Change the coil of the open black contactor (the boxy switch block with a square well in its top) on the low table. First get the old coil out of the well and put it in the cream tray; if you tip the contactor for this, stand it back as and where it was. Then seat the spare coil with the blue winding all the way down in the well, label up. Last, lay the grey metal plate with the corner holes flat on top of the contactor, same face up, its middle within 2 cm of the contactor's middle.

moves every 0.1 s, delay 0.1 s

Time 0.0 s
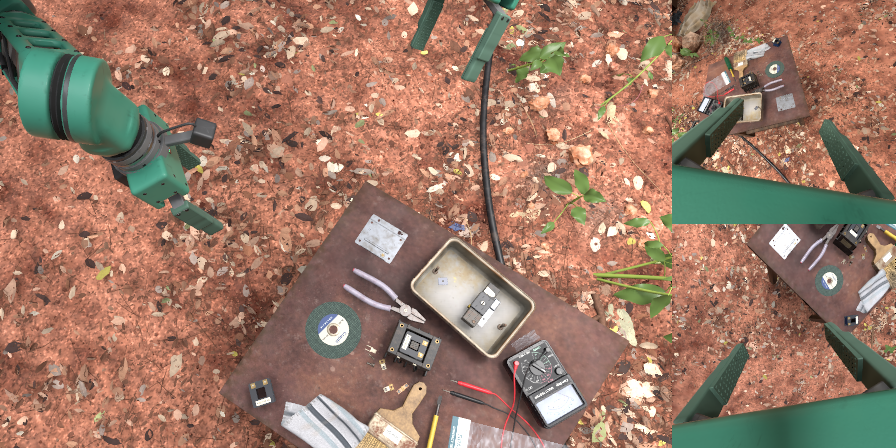C571 R453664318527596499538488408104e376639383 L538652364463571440449538577104e481634443

hold
B500499497
B500498488
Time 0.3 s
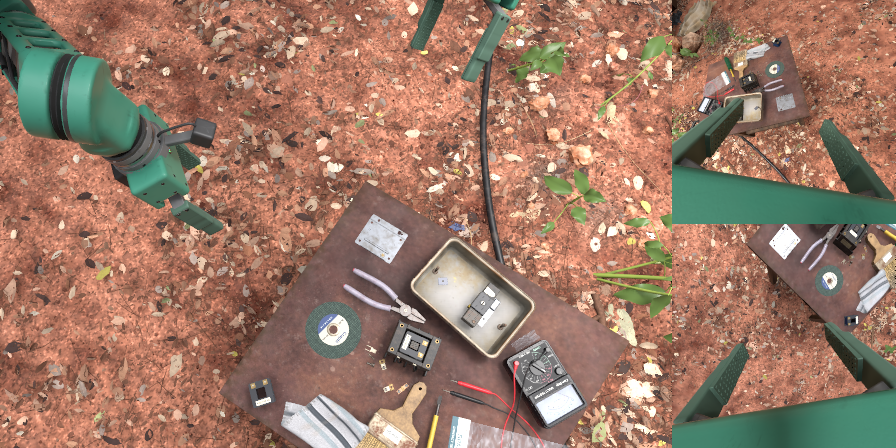C571 R453664318527596499538488408104e376639383 L538652364463571440449538577104e481634443

B500496475
B500495463
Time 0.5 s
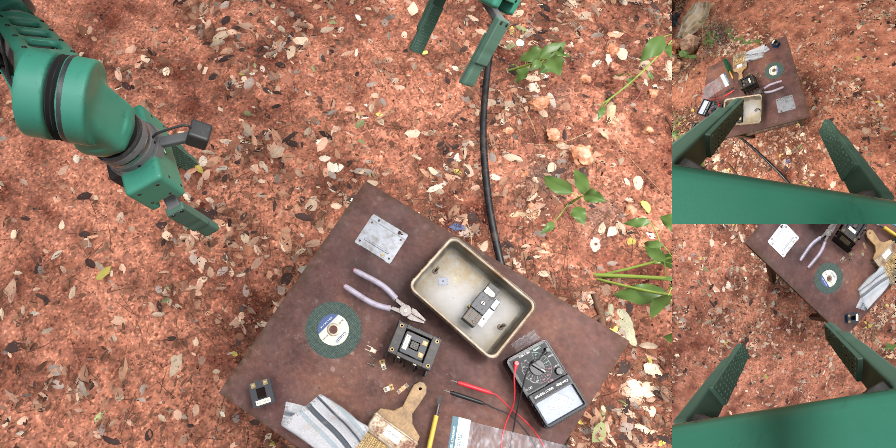C571 R451664318527596498536488407104e376639384 L537652362462571441450538578104e481634442

B500493452
B501491443
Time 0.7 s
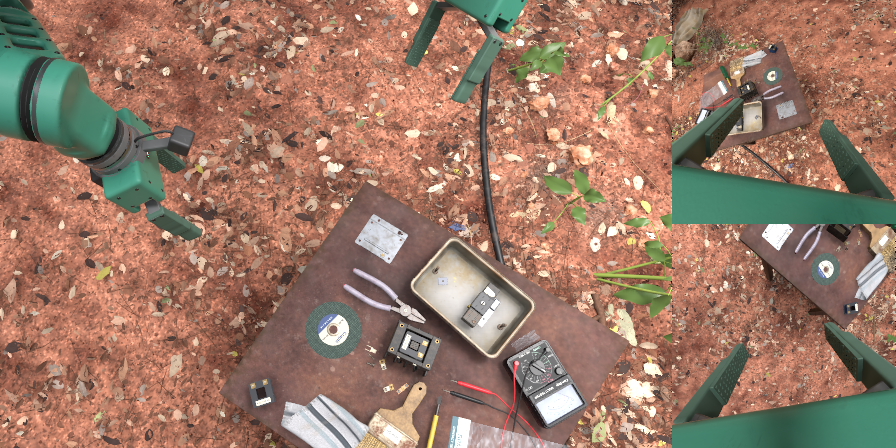C571 R445664316527596496530488405104e375639387 L534652354458571443455538581104e483634439

B501490435
B502489430
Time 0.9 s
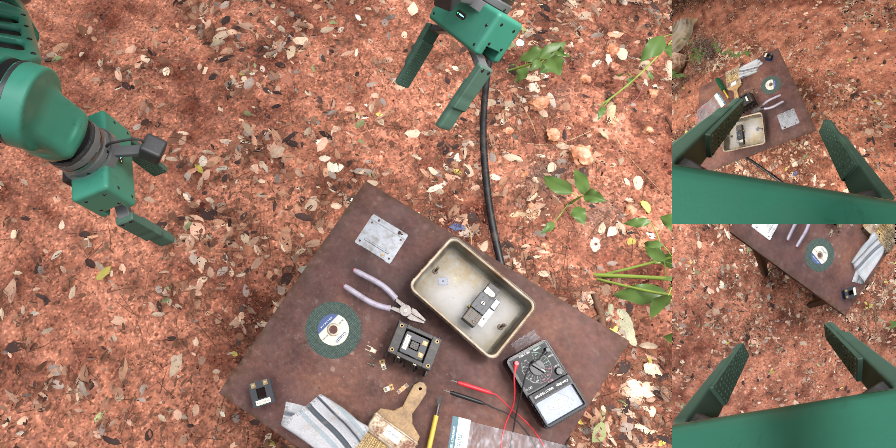C571 R437664314527596494521488403104e373639391 L529652344453571448463538585104e485634434

B502488427
B502488425
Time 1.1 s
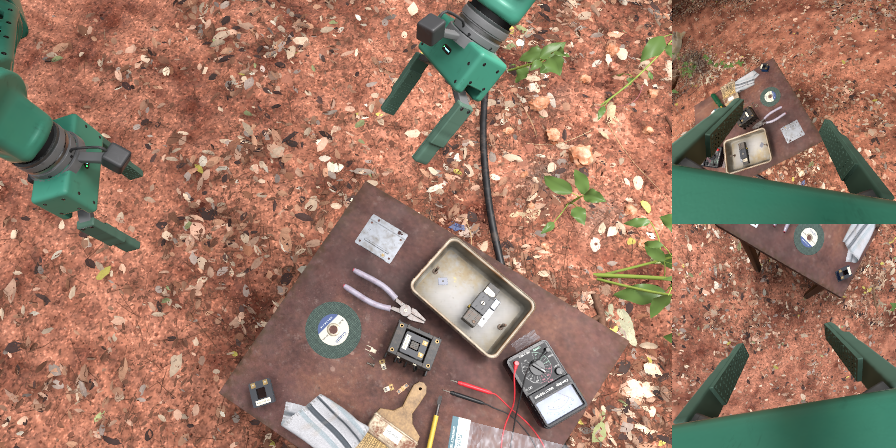C571 R426664313526596491510488401104e372639396 L521652332448571453473538588104e488634427

B502489425
B502489427
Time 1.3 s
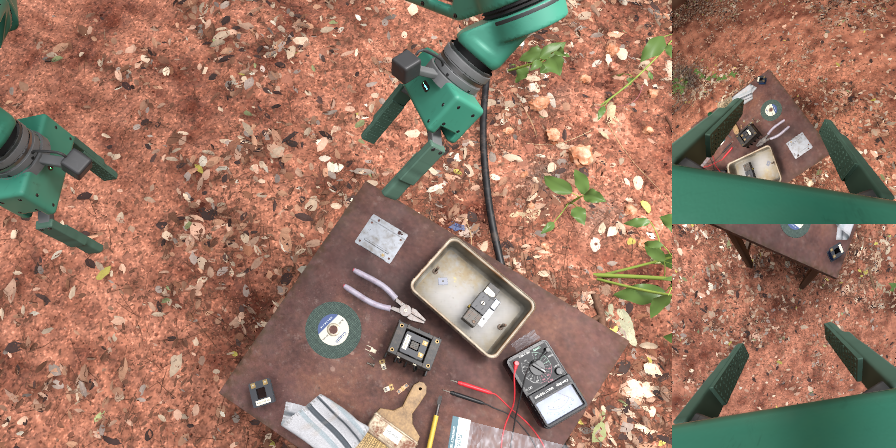C571 R415664312525596488499488401104e371639401 L512652321443571460483538591104e490634418

B502490432
B502491439
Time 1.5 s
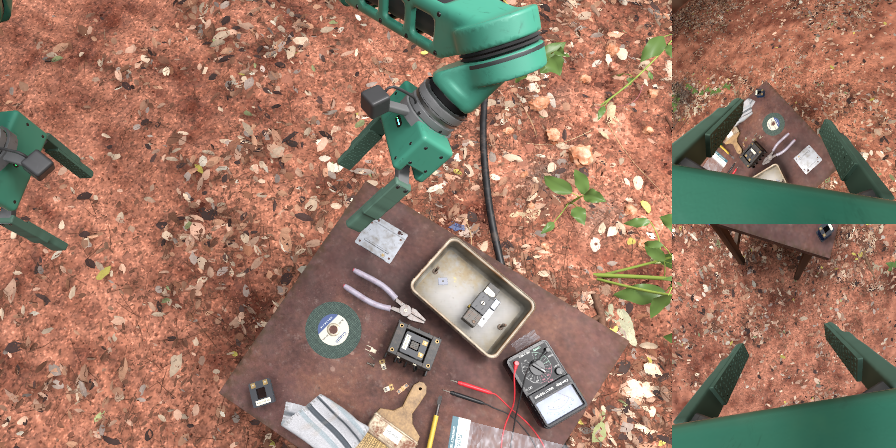C571 R405664313523596485488488402104e371639407 L502652311438571466493538592104e491634410

B502492447
B502493458
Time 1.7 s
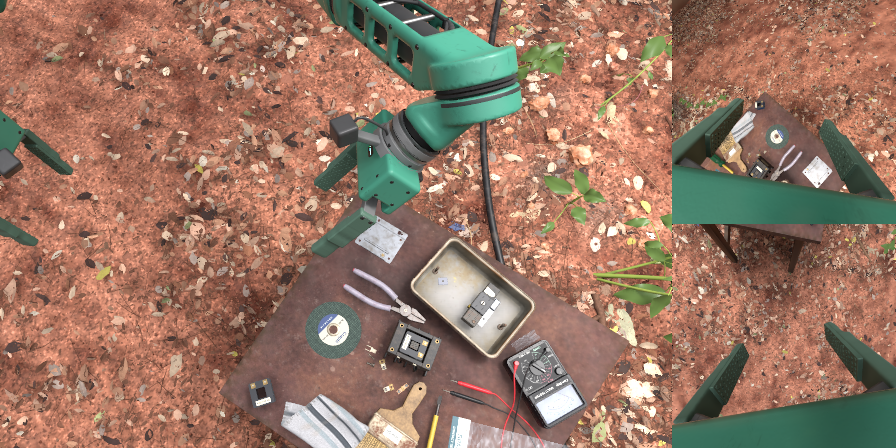C571 R397664315522596483479488403104e371639412 L493652304436571472502538592104e491634403

B501495468
B501497480
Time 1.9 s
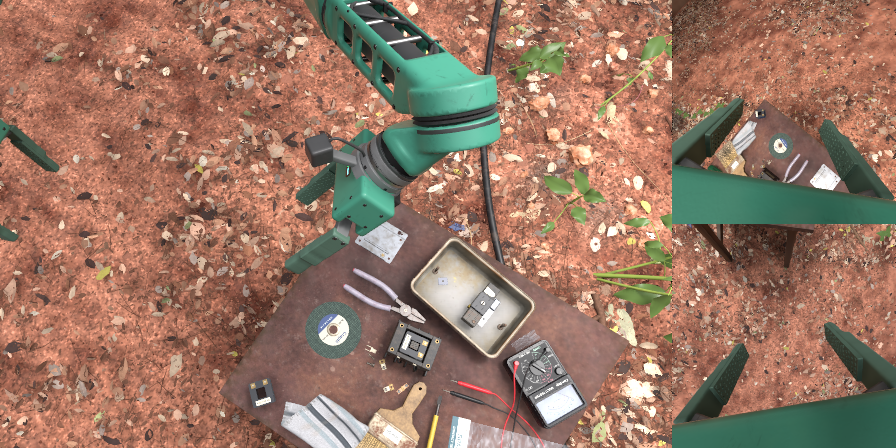C571 R391664316521596482473488405104e371639415 L486652300434571476508538592104e491634398

hold
hold
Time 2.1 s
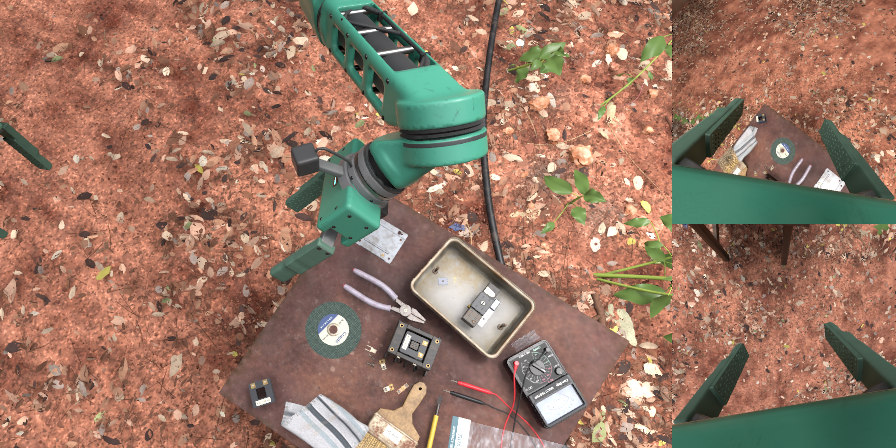C571 R389664317520596481470488405104e372639416 L484652298433571478510538592104e490634396

hold
hold
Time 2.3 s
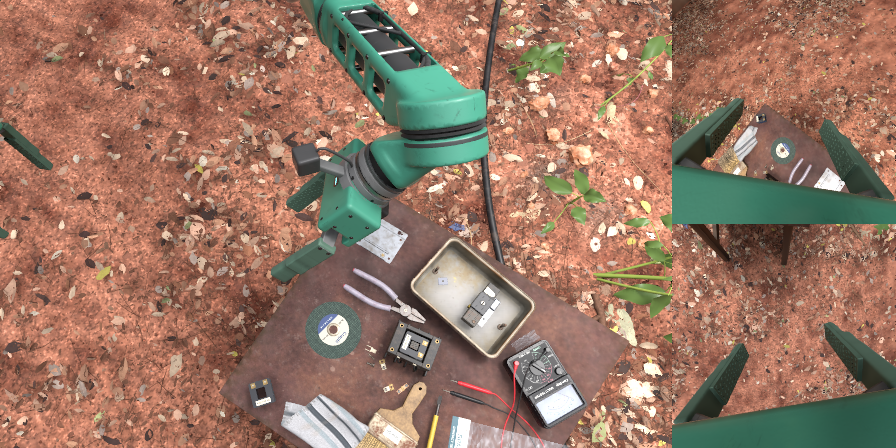C571 R389664317520596481471488405104e372639416 L484652298434571477510538592104e490634396

hold
L501505499498503497467
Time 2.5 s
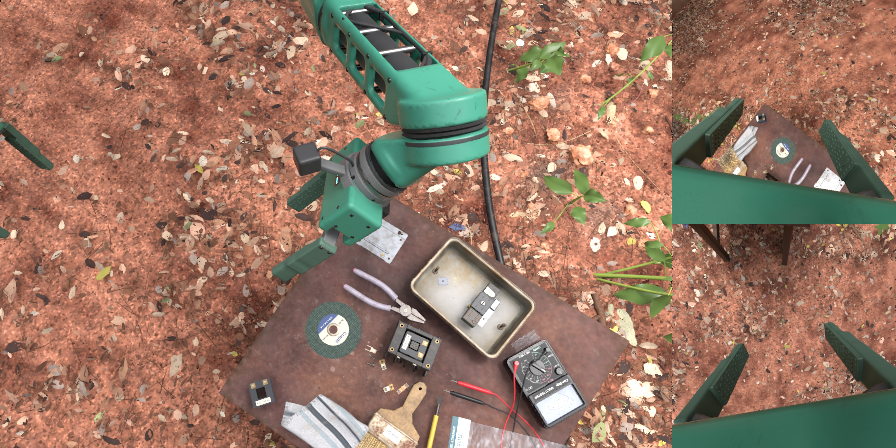C571 R389664317520596481471488405104e372639416 L484652298434571477509538592104e491634396

L503512498496506494500
L506522496494511489500
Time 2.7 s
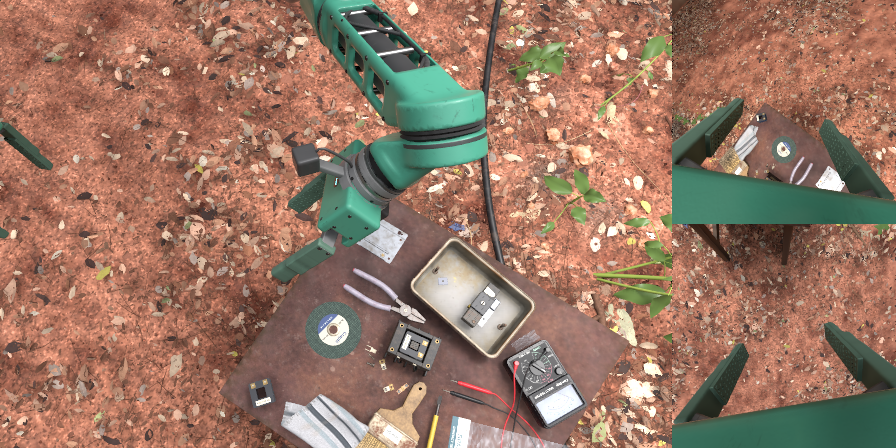C571 R389664317520596481471488405104e372639416 L485653298435573478513540591104e491634396

L509530494492515485500
L510535493490518482500
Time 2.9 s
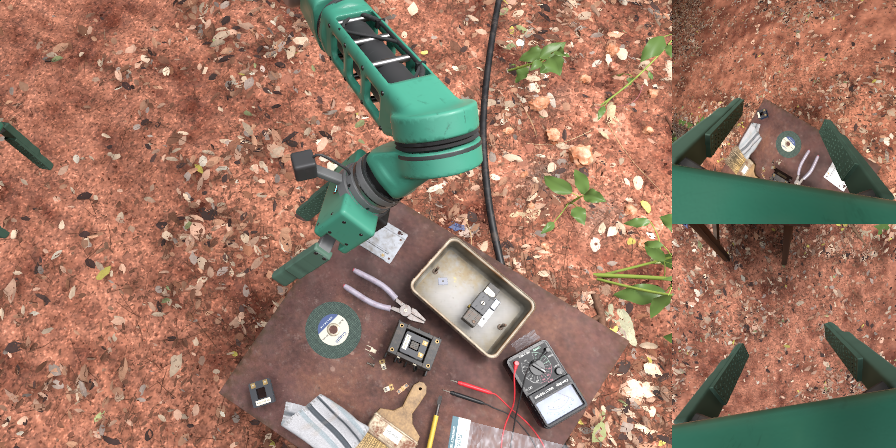C571 R389664317520596481471488405104e372639416 L486658297439577480524542587103e491635395

L512536494490520481500
L512534495491521481500
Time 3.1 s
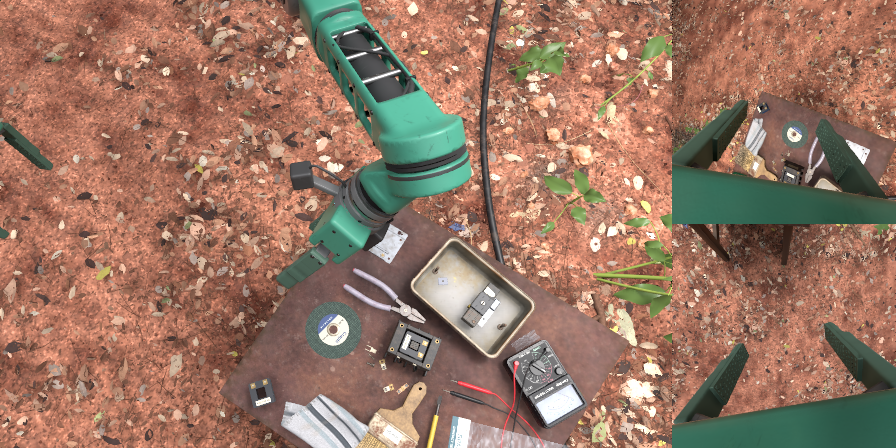C571 R389664317520596481471488405104e372639416 L488666295447583481541544579088e491638393

L513532495491521481500
L513530495492522482500
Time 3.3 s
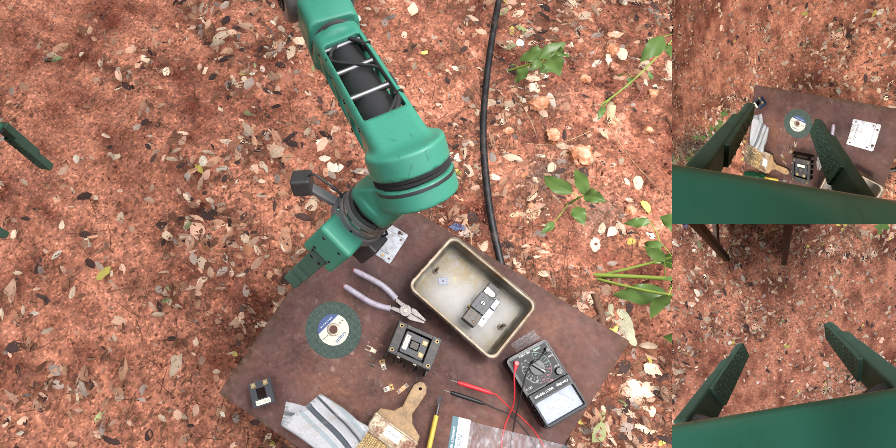C571 R389664317520596481471488405104e372639416 L491673294456588484559542569071e491641392

L513529496494523482500
L513527496495523482500
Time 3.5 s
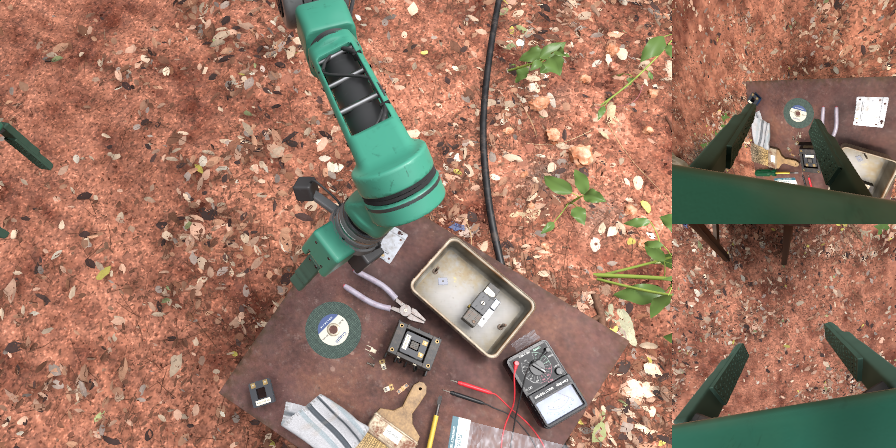C571 R389664317520596481471488405104e372639416 L494679293465592485574537556071e491643391

L514526496495523482500
L514524497496524483500
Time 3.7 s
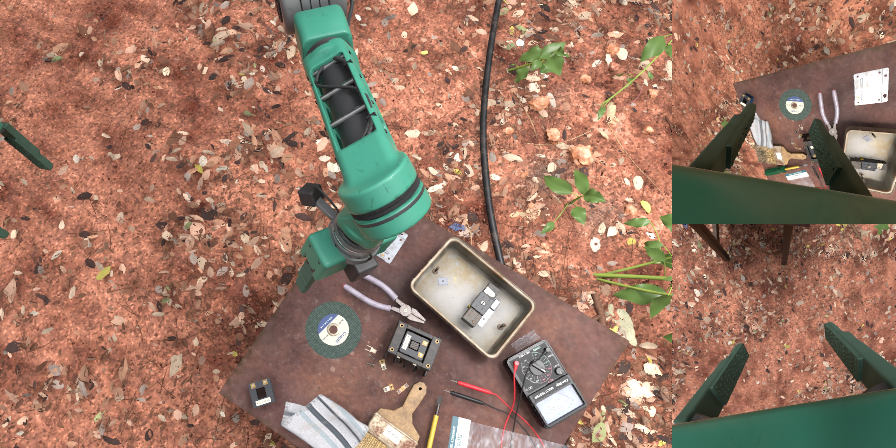C571 R389664317520596481471488405104e372639416 L496685292475596487587528541071e491645390

L514522497498524483500
L514521496499524483500
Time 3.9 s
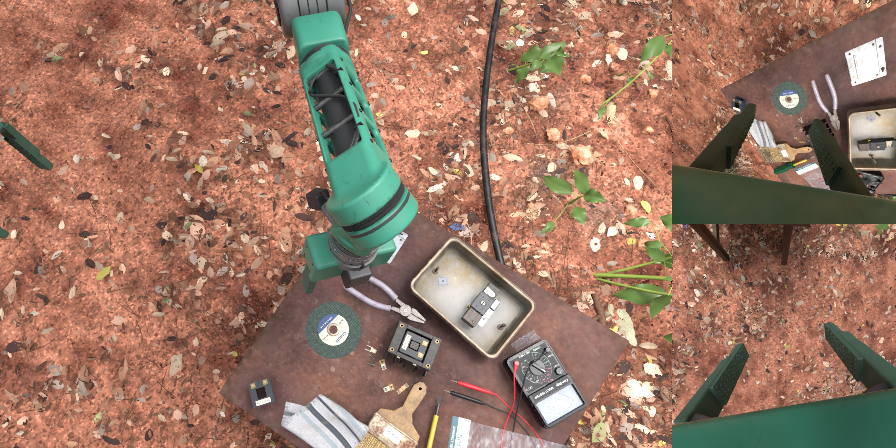C571 R389664317520596481471488405104e372639416 L499690292484598488595518524071e490647390

L514519496499525484500
L514518496500525484500
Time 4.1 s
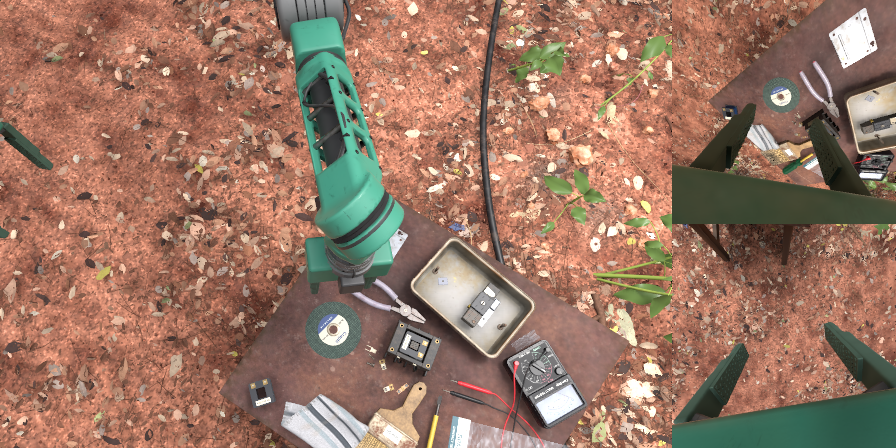C571 R389664317520596481471488405104e372639416 L502694291494599489599507508071e490649389

L514517497501525484500
L513515496502525484500
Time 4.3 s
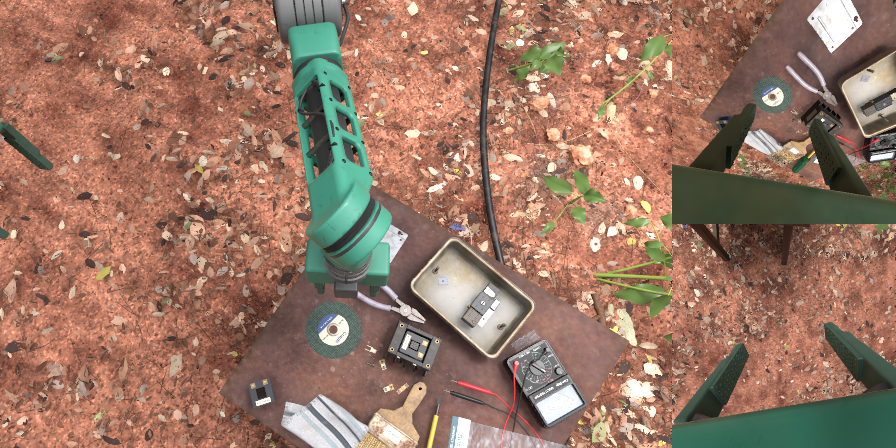C571 R389664317520596481471488405104e372639416 L505698290504599490599495489071e489650389

L513514496503525484500
L513513495503525484500
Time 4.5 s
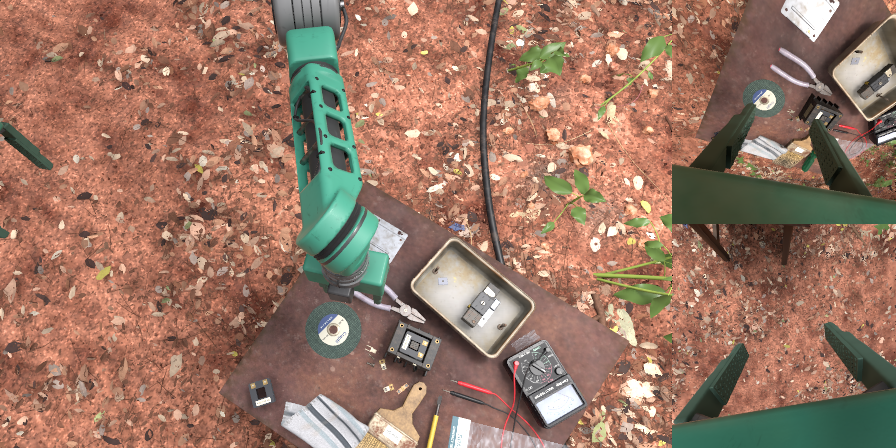C571 R389664317520596481471488405104e372639416 L508701289513599490595484471071e489651389

L512512495504525484500
L512509495505525484500
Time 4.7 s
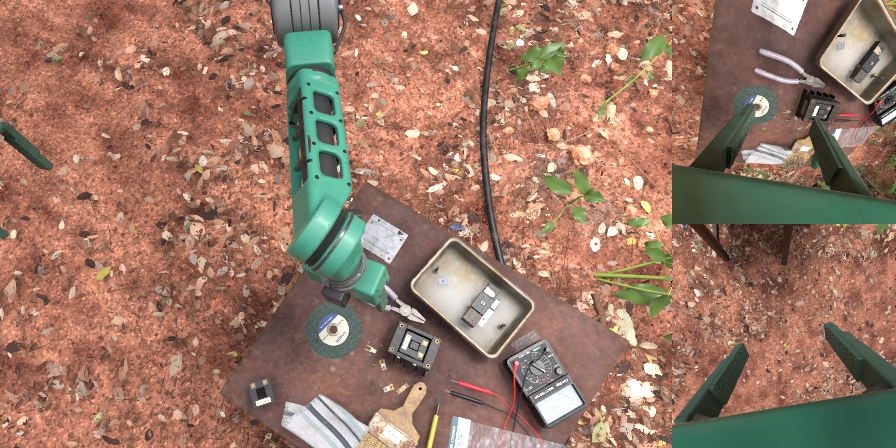C571 R389664317520596481471488405104e372639416 L511703288522597489585475455071e489653389

L512508494506524484500
L511506494507524485500
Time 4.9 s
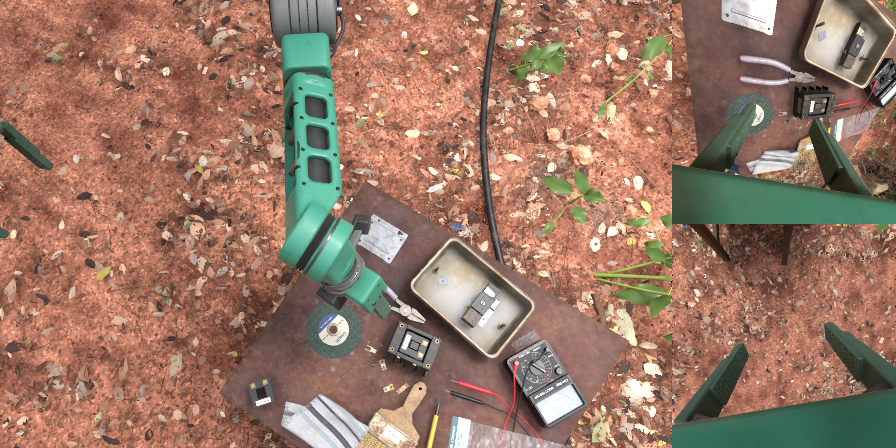C571 R389664317520596481471488405104e372639416 L513705287532594488572468439071e488653389

L510504493507524485500
L510502493508524484500
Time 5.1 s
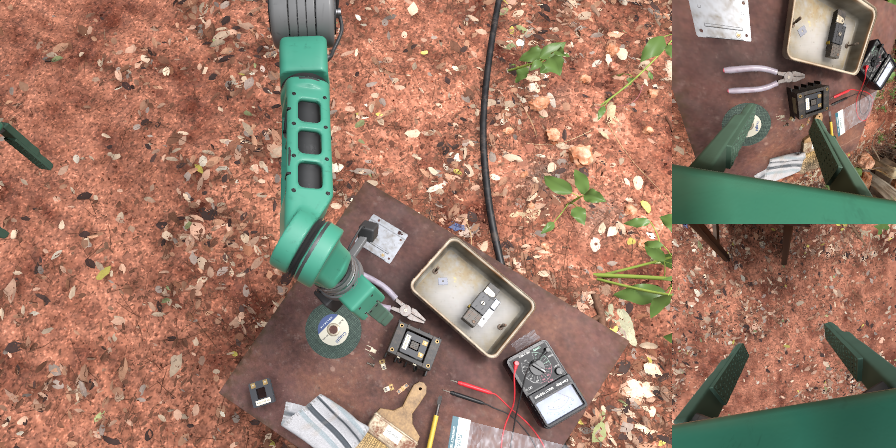C571 R389664317520596481471488405104e372639416 L515706286539591487557464426071e488654389

L509502494509523484500
L508501493509523484500
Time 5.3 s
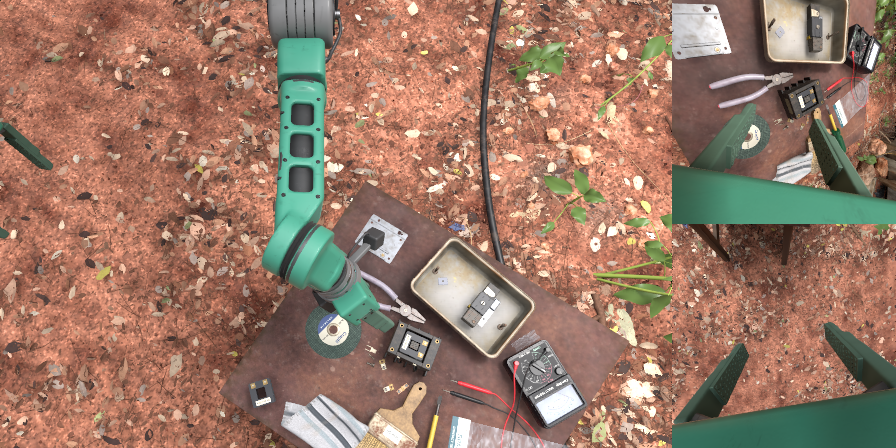C571 R389664317520596481471488405104e372639416 L517707284547587484539463415071e487654389

L508502492510523484500
L507503492511523484500
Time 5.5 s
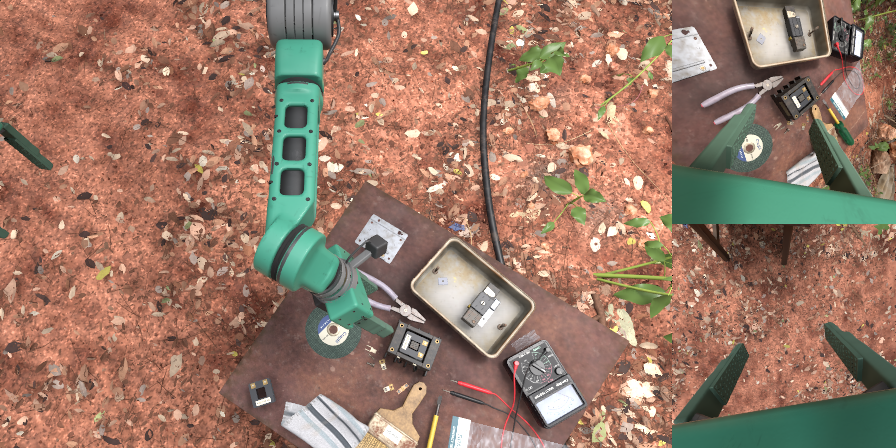C571 R389664317520596481471488405104e372639416 L519707283554582482520466408071e487655389

L506504492511522484500
L506505491511522484500
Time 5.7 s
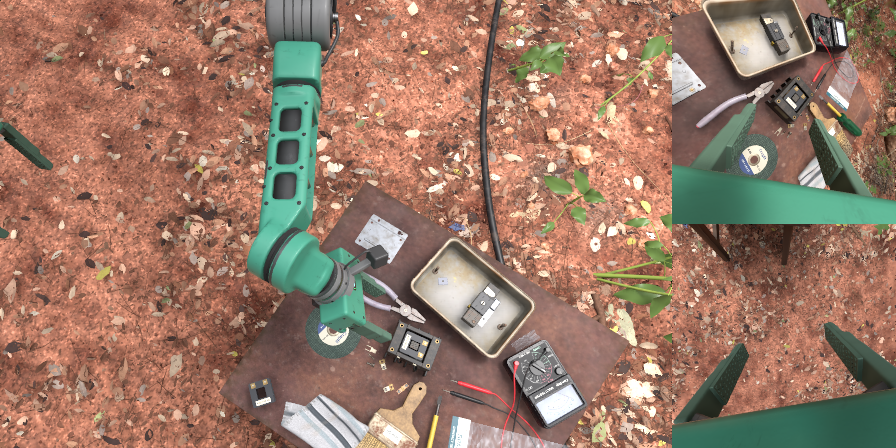C571 R389664317520596481471488405104e372639416 L521708281560577479501473404071e487655389

L505506491511521484500
L504506491511520484500
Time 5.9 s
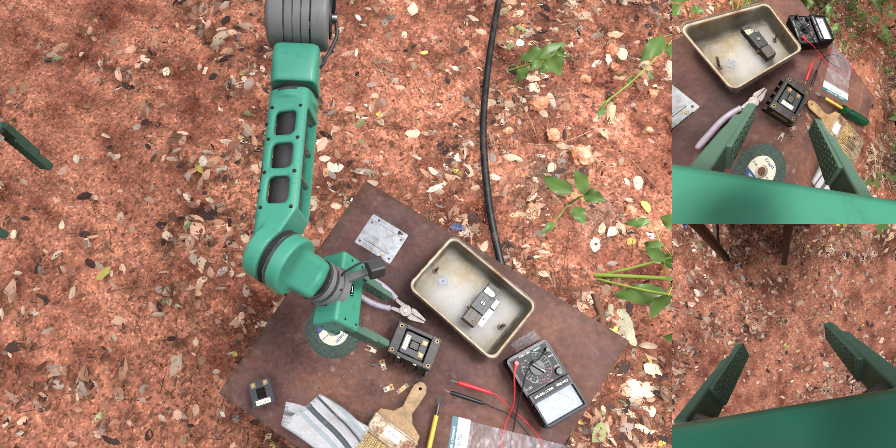C571 R389664317520596481471488405104e372639416 L522709279565571475483481403071e486656389

L503509492510518486500
L502513494507514490500
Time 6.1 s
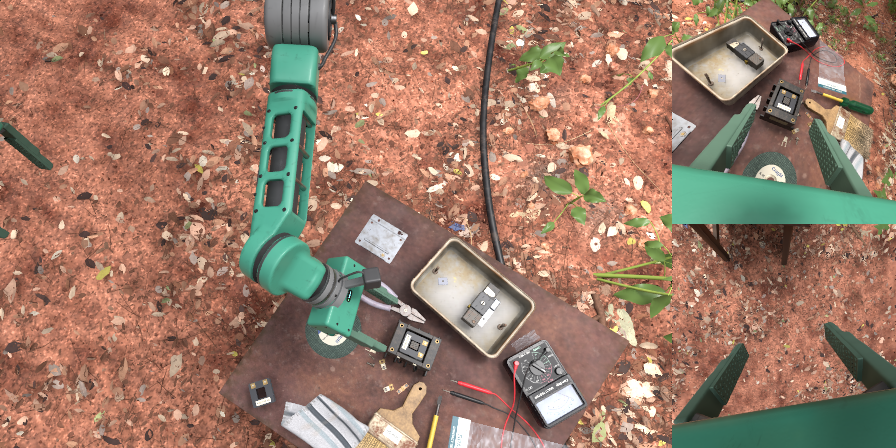C571 R389664317520596481471488405104e372639416 L522710277569566471468492406071e486656389

L501517497504509494500
L500513499502504497500
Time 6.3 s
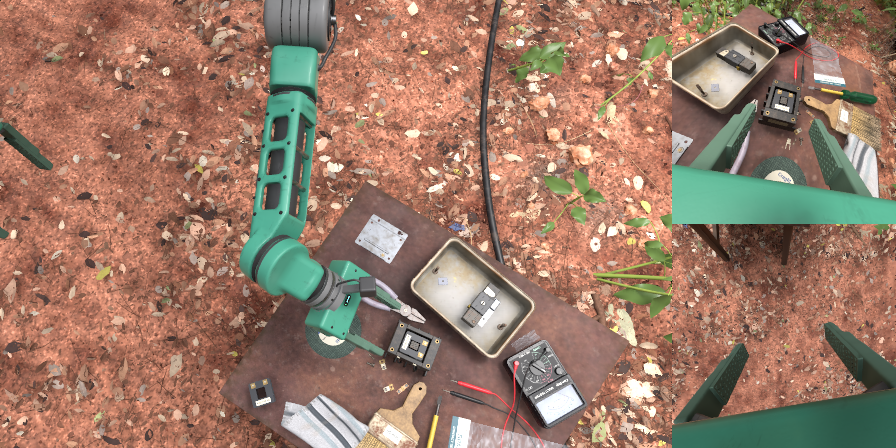C571 R389664317520596481471488405104e372639416 L523713276571563468459498409071e486657389

L500507499
L500502499
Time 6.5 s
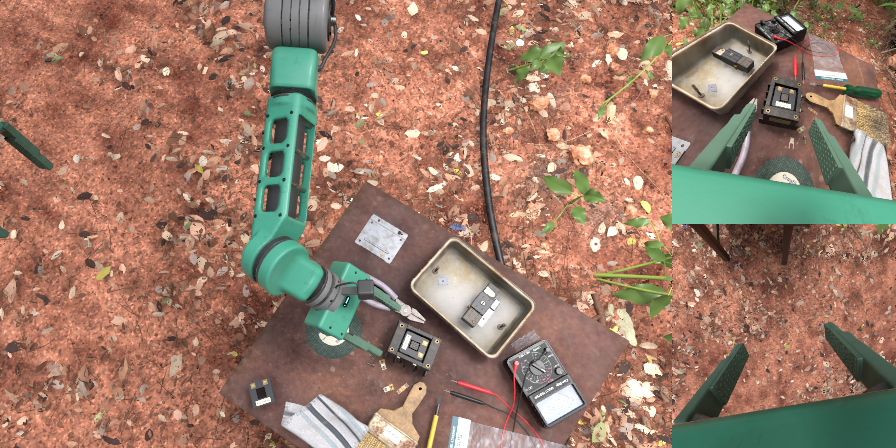C571 R389664317520596481471488405104e372639416 L523716276571562467457500409071e486657389

hold
hold
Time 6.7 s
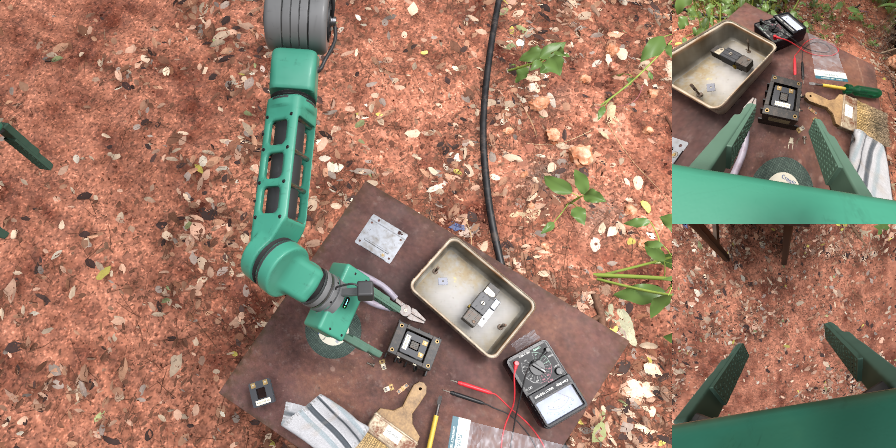C571 R389664317520596481471488405104e372639416 L523716276571562467458500409071e486657389

hold
hold
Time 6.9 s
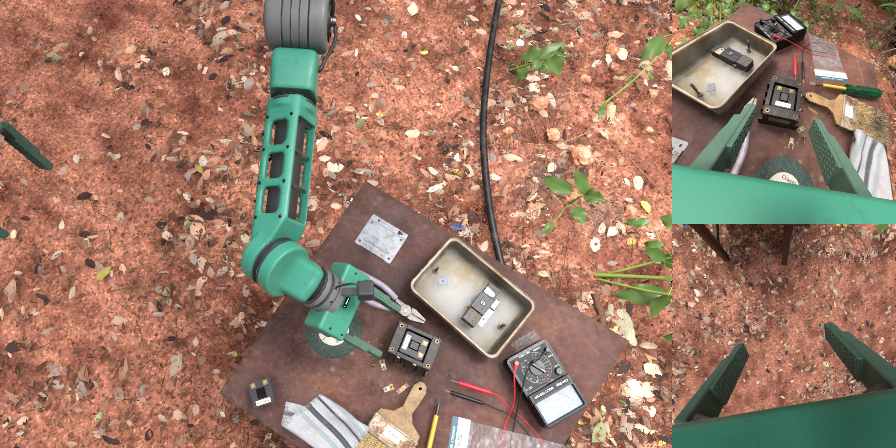C571 R389664317520596481471488405104e372639416 L523716276571562467458500409071e486657389

L503503499
L506508498
L510515496500499500500
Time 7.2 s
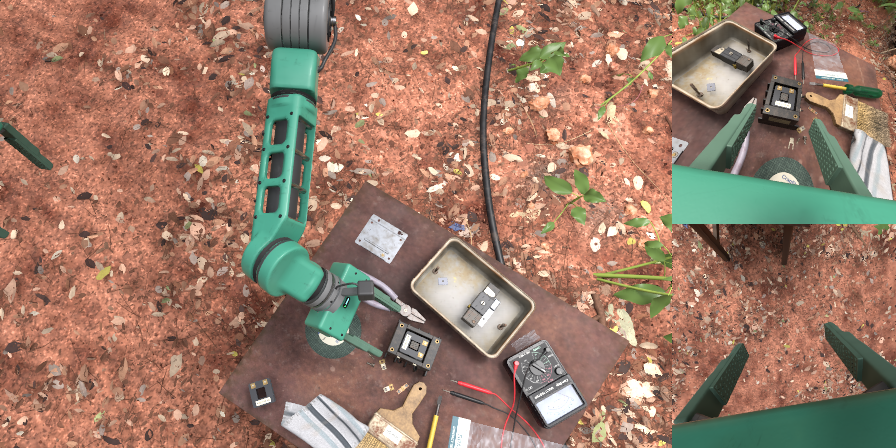C571 R389664317520596481471488405104e372639416 L523717276571562467458500409071e486657389

L512519495
L510519495
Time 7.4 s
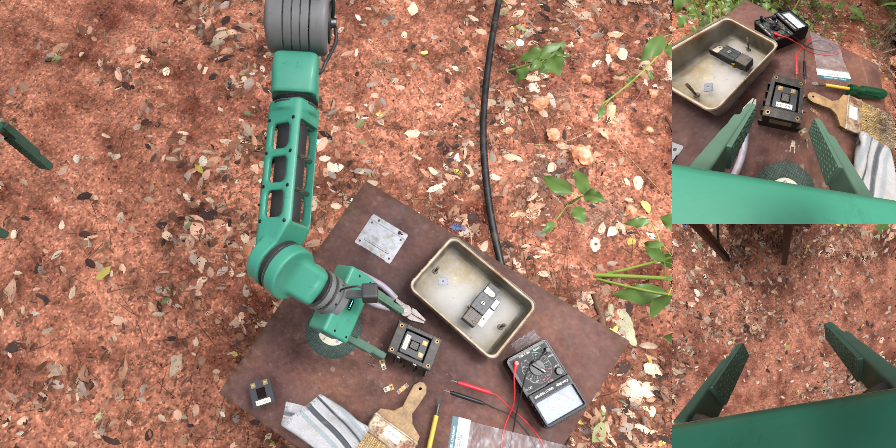C571 R389664317520596481471488405104e372639416 L525720275571562467458500409071e486657387

L507517498500500500460
L503513499500500500460
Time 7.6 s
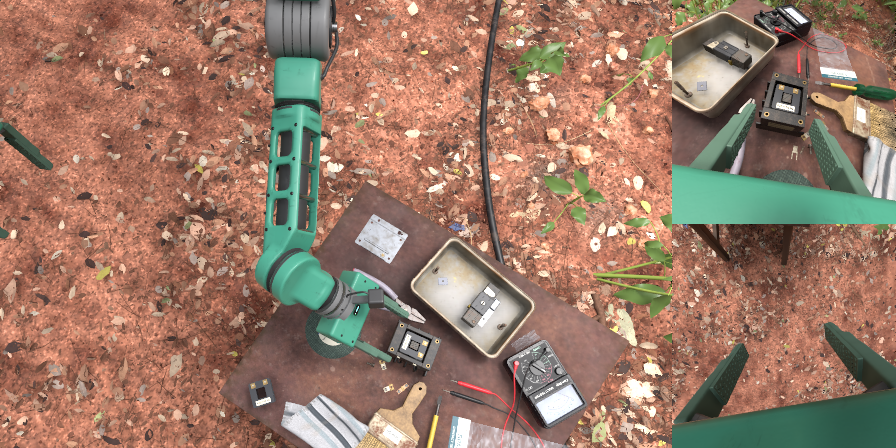C571 R389664317520596481471488405104e372639416 L528724274571562468459500409071e486657385

L501509500500500500460
hold
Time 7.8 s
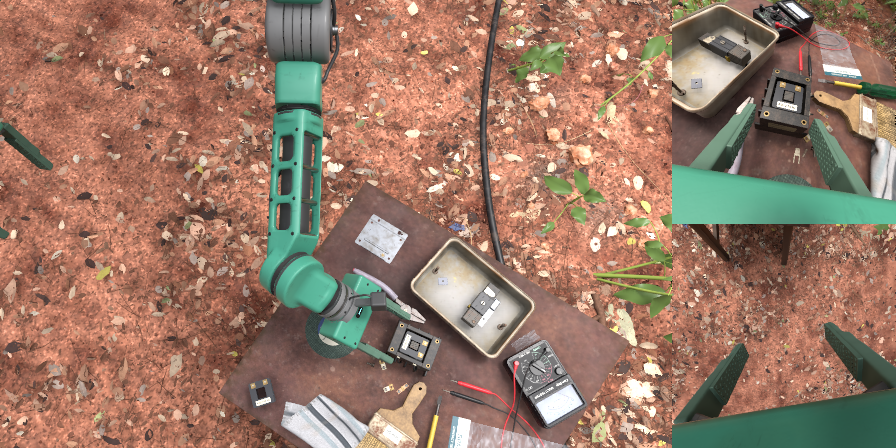C571 R389664317520596481471488405104e372639416 L528727274572562468459500409071e486657384

L500501500500500500460
L500500500500500500460
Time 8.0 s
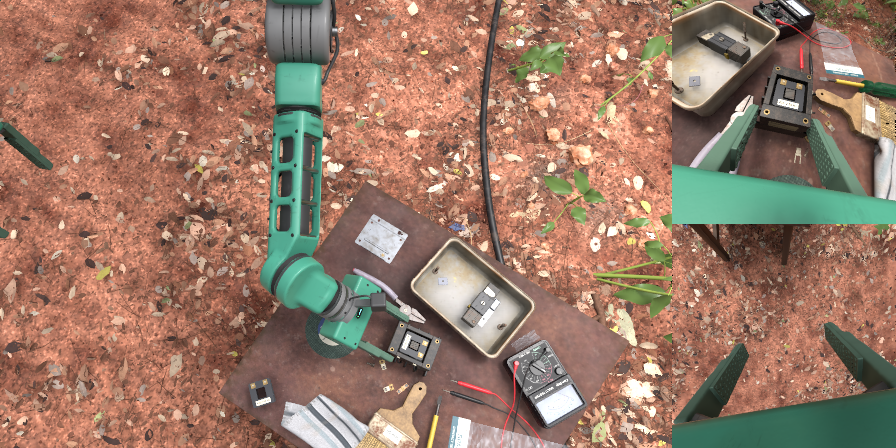C571 R389664317520596481471488405104e372639416 L528728274571562468459500409060e486657383

L500500500500500500490
L500500500500500500490
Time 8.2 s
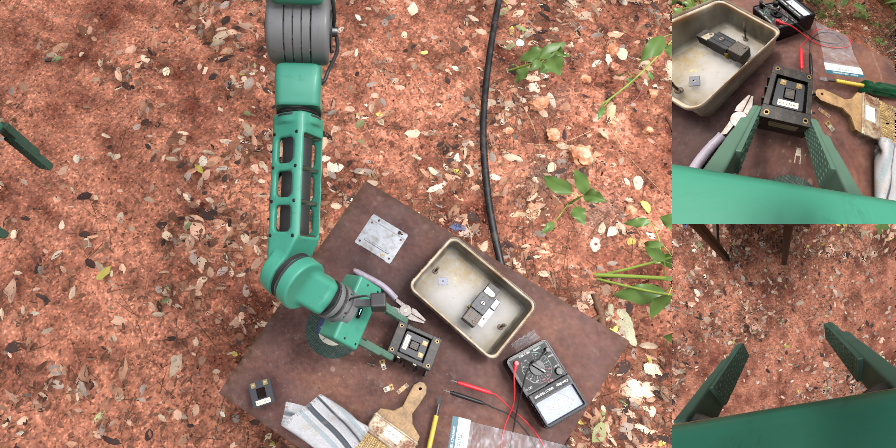C571 R389664317520596481471488405104e372639416 L528728274572562468459500409058e486657383

L500500500500500500490
hold
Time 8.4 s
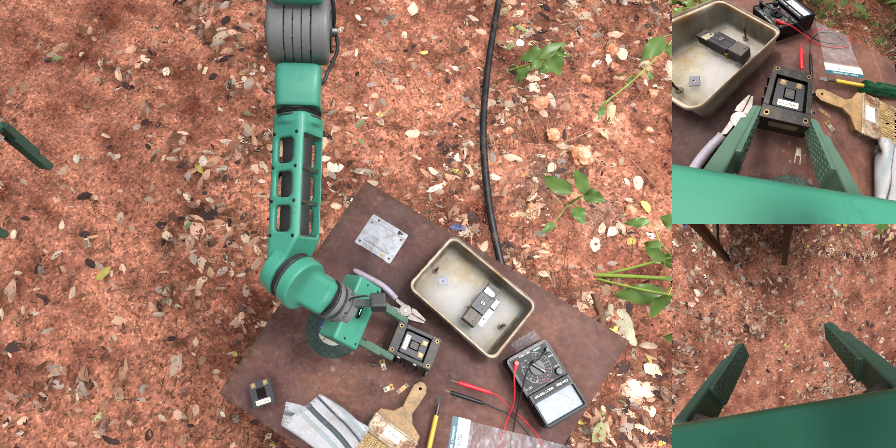C571 R389664317520596481471488405104e372639416 L528728274572562468459500409058e486657383

hold
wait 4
L500494500
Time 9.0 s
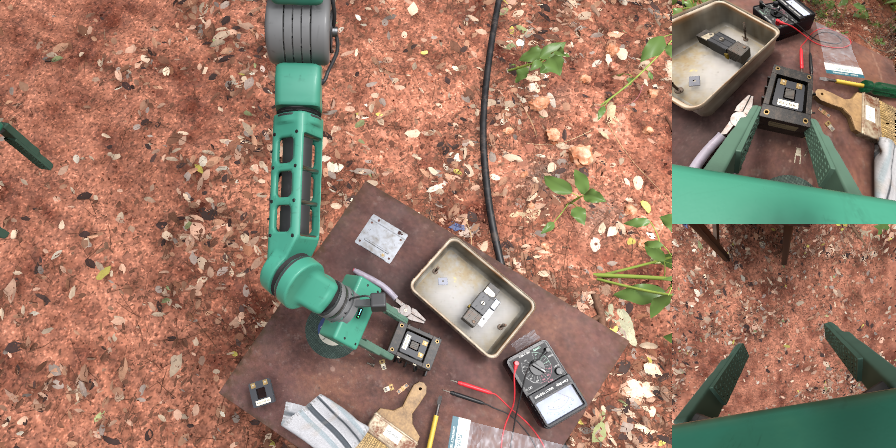C571 R389664317520596481471488405104e372639416 L528728274572562468459500409058e486657383

L501486500
L502472499498499500500
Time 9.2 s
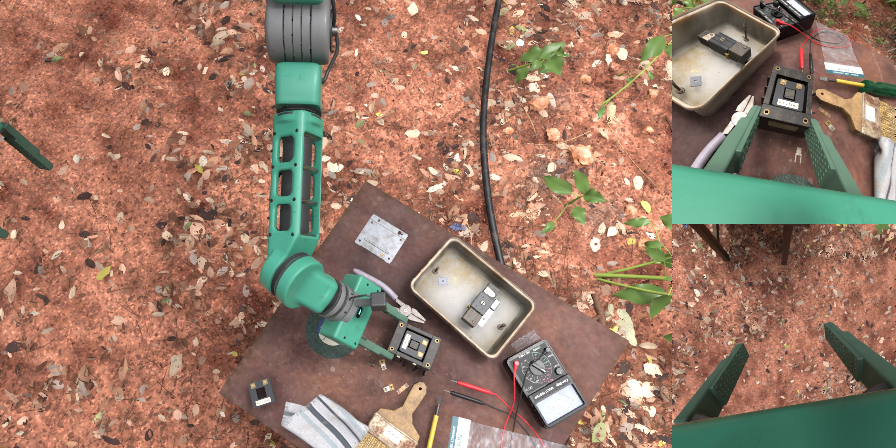C571 R389664317520596481471488405104e372639416 L528727274571562468459500409058e486657383

L504463501495498501500
L510465506487495506500
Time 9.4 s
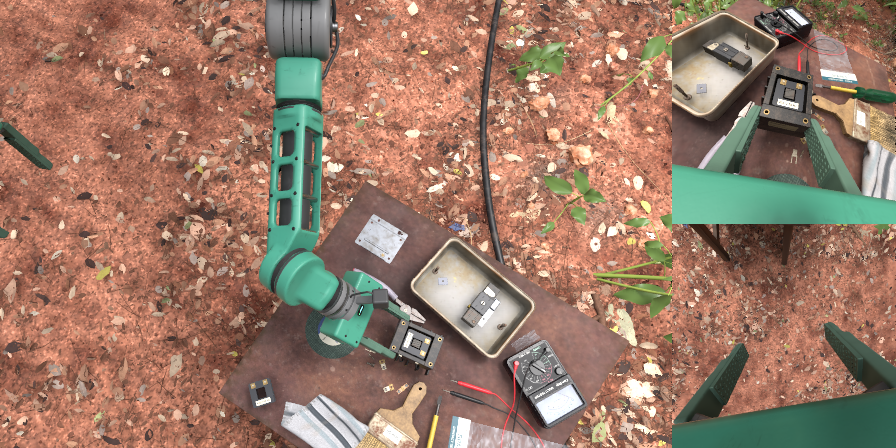C571 R389664317520596481471488405104e372639416 L529720274571562467459498409058e487657385

L518474512479491511500
L522483515474489514500
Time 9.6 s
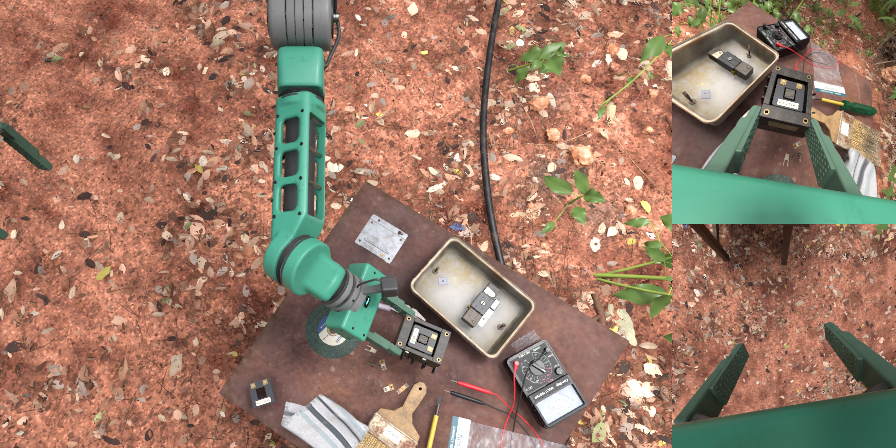C571 R389664317520596481471488405104e372639416 L531713275568563463464486408058e487657390

L521486515473490516500
L520487514474490518500
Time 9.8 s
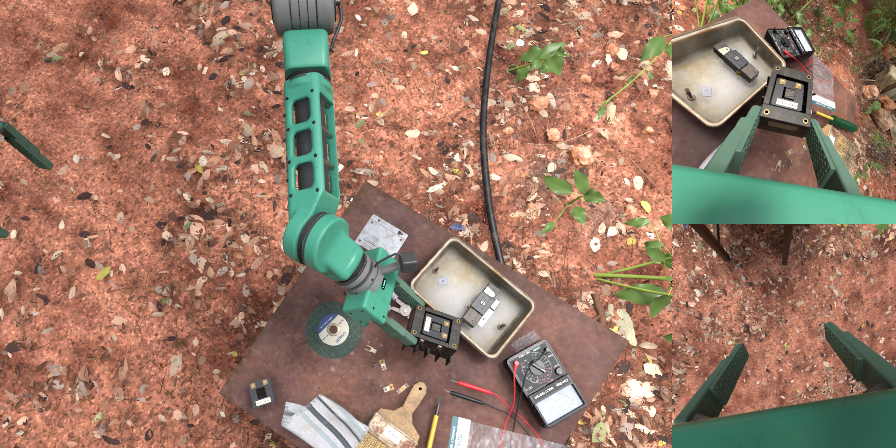C571 R389664317520596482471488405104e372639416 L536711279564563457474465410058e488657397

L519487513475491519500
L519489513476492521500
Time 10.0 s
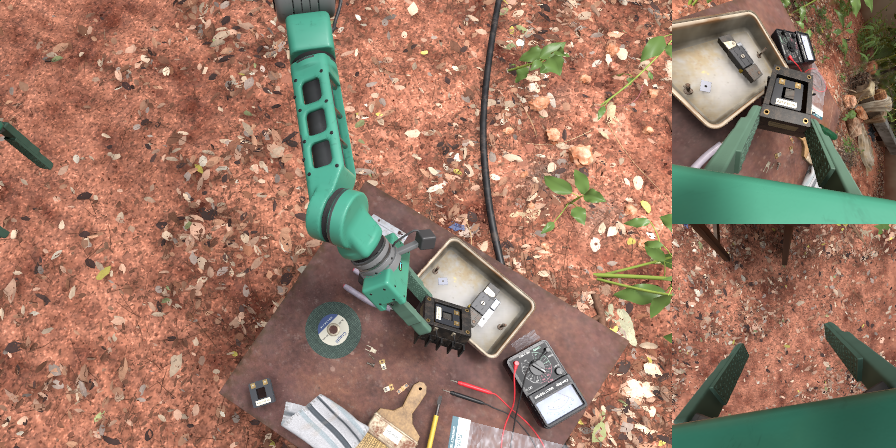C571 R389664317520596482471488405104e372639416 L540708281558563449486446417058e487657405

L518490514478493522500e489500523
L518491513480493524500e488500516
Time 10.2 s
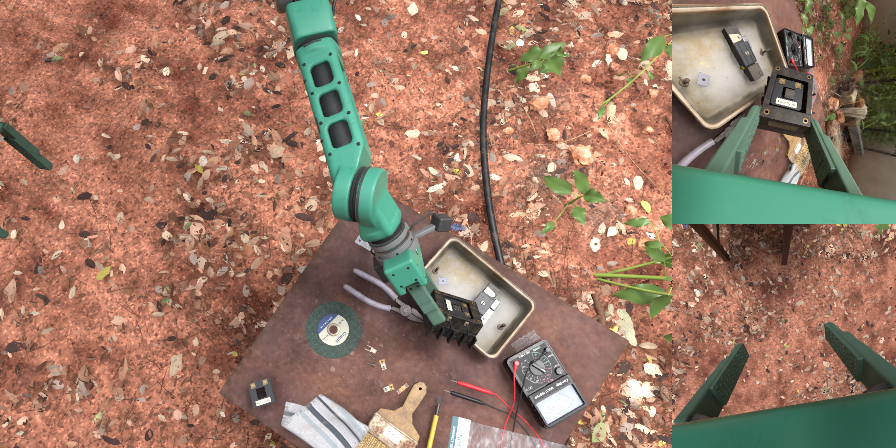C571 R389664317520596481471488405104e372639416 L543706284551563441500432427058e485657410

L517491512481493525500e489499509
L516492510483492526500e490497502
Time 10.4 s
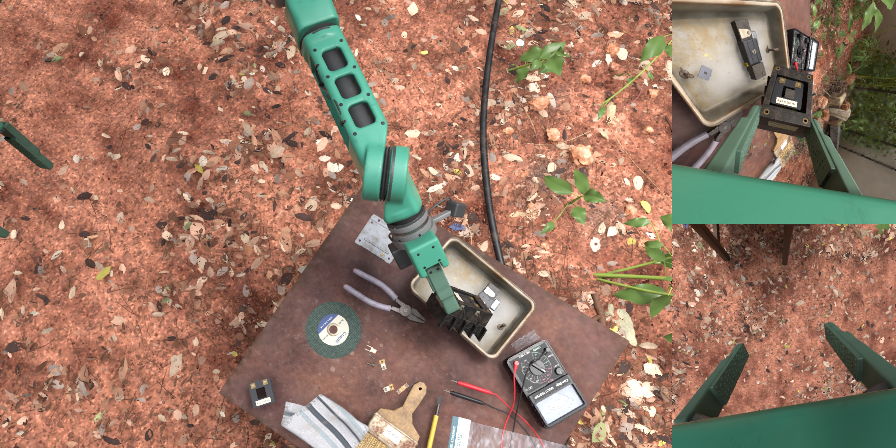C571 R389664317520596481471488405104e372640416 L547705287542563435517424437058e483657414

L516494510485492528500e493499497
L515496509486491529500
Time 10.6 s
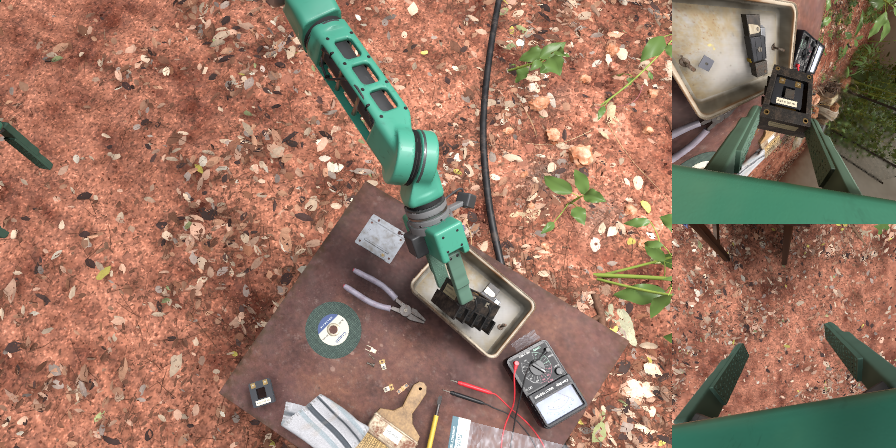C571 R389664317520596481471488405104e372639416 L550703289533563430536423448058e481656415

L514497507488490529500
L513498504490488529500
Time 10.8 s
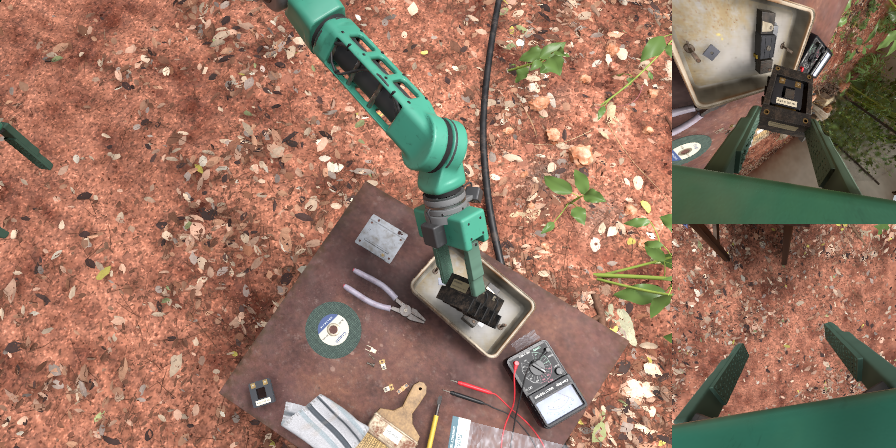C571 R389664317520596481471488405104e372639416 L553703291525563426555428457058e480657413

L513499502491487529500
L511501502493486528500
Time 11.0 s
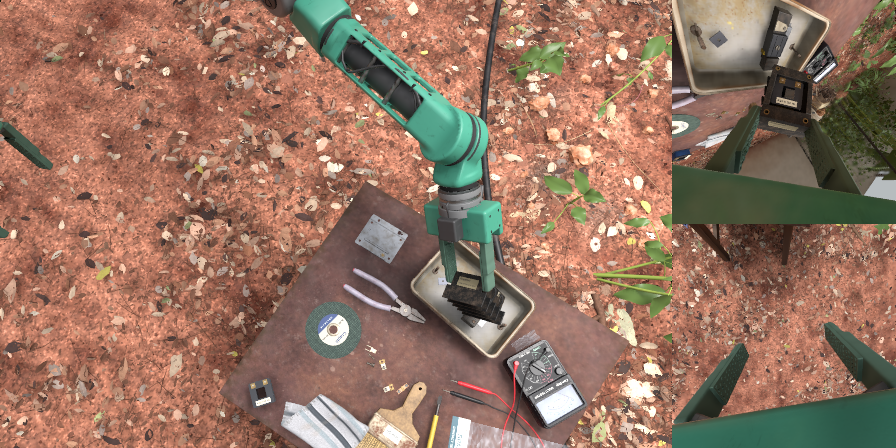C571 R389664317520596481471488405104e372639416 L556702292518562424573439467058e481657410

L510502501494484527500
L509504500494482527500
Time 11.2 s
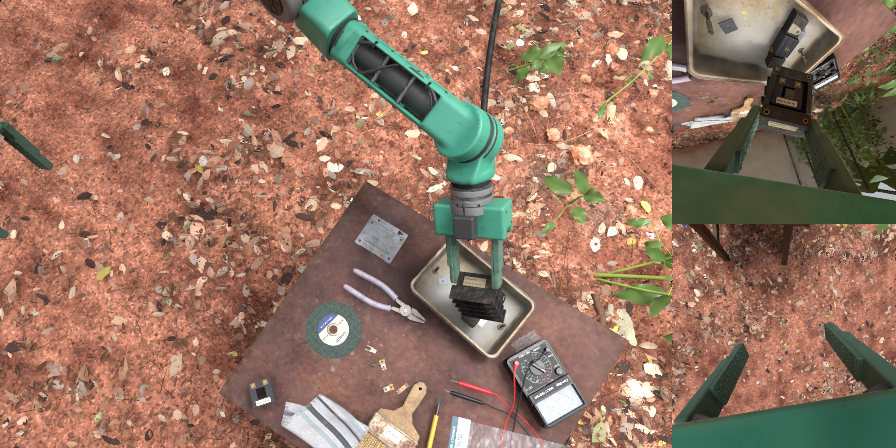C571 R389664317520596481471488405104e372639416 L558703292513562423586455478058e482657408

L509507500494482526500
L509510501493482525500
